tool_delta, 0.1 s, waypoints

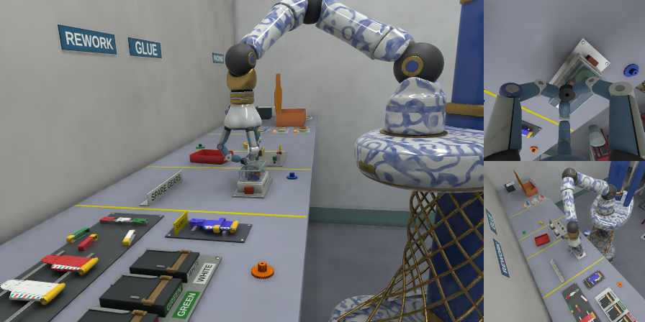R -3 214 826, -1 100 0, 99 1 -11, 23, tips 0 -17 130, 21 11 133, -16 9 132. Base. Camera 282, -1 25 97, 100 4 0

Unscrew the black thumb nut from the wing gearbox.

R499501501500500577509t500493502i502503499m496502500 B500500500
